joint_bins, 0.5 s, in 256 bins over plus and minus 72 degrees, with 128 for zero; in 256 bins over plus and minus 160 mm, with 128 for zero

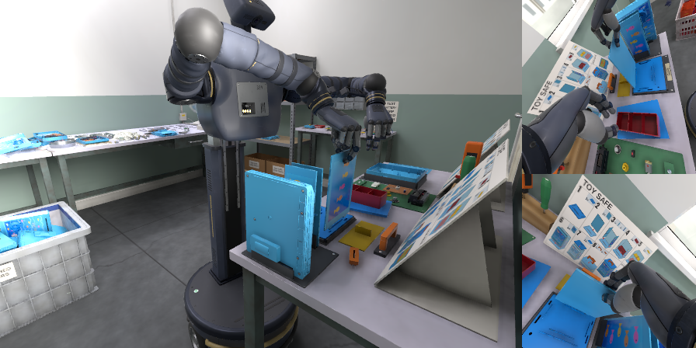R joints 106 15 -105 115 58 -74 95, 480 47 214, 6 1 -100, 97 22 6, 0, tips 15 40 123, 24 52 125, 7 53 125, -10 43 56, -20 38 54. L joints 58 89 -57 131 92 -55 -2, 402 277 208, -1 0 -100, -72 70 1, 20, tips 15 -29 124, 24 -64 125, 6 -64 125, -10 -40 66, -21 -39 59. Torso joints 649. Base. Camera 914 -519 381, -79 54 -30, 57 82 -1

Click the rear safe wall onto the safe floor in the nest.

127 128 127 129 125 127 132 0 128 128 128 128 128 128 128 128 128 128 128 128 128 128 128 128 128 128 128 128 128 128 51 128 128 128 128 128 128 128 128 128 128 128 128 128 128 128 128 128 128 128
